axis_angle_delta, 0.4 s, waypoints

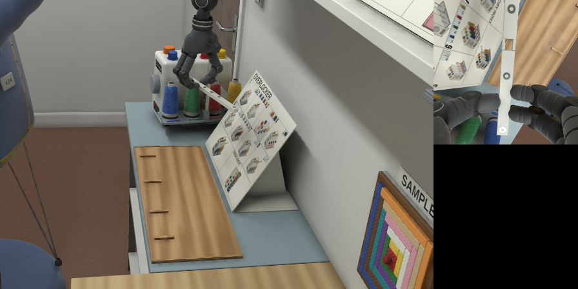R 728 -50 249, -1 0 -100, -81 -59 1, 11, tips 0 -18 158, 15 15 160, -15 15 159. Base. Camera 786 -1751 905, 1 90 -45, 100 3 8

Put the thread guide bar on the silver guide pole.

position: -1.1 4.3 2.6; rotation: 0.01 0.00 1.00 26.1; gripper: 0.0; thumb: 0.0 0.7 -0.3; index: 0.0 -0.9 -0.5; middle: 0.0 -0.7 -0.4
base: 0.0 0.0 0.0
